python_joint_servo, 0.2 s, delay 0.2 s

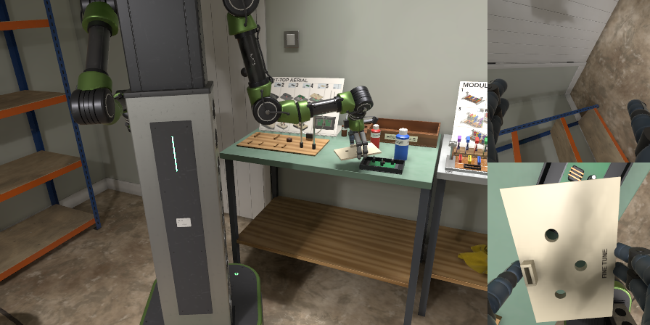R joints 86 5 93 41 -91 90, 181 -653 815, 2 -11 -99, -100 -8 -1, 93, tips 0 -56 145, 12 54 147, -12 54 147. L joints 1 -50 137 1 -67 -2, 315 221 901, 87 0 -50, -50 0 -87, 126, tips 0 75 145, 12 -74 147, -12 -74 147. Torso joints 657. Base. Camera -1258 -238 1367, 93 3 -37, 1 -100 -6
right.servo_j([1.506, 0.084, 1.620, 0.710, -1.595, 1.578])
right.gripper.move(0.093)
right.move_thumb(0.000, -0.056, 0.145)
right.move_index(0.012, 0.054, 0.147)
right.move_middle(-0.012, 0.054, 0.147)
left.servo_j([0.024, -0.871, 2.392, 0.011, -1.173, -0.028])
left.gripper.move(0.126)
left.move_thumb(0.000, 0.075, 0.145)
left.move_index(0.012, -0.074, 0.147)
left.move_middle(-0.012, -0.074, 0.147)
torso.move(0.657)
base.move(0.000, 0.000, 0.000)

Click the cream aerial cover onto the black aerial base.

right.servo_j([1.531, 0.321, 1.314, 0.623, -1.329, 1.990])
right.gripper.move(0.078)
right.move_thumb(0.000, -0.009, 0.138)
right.move_index(0.012, 0.016, 0.143)
right.move_middle(-0.012, 0.015, 0.142)
left.servo_j([0.026, -0.871, 2.392, 0.011, -1.173, -0.029])
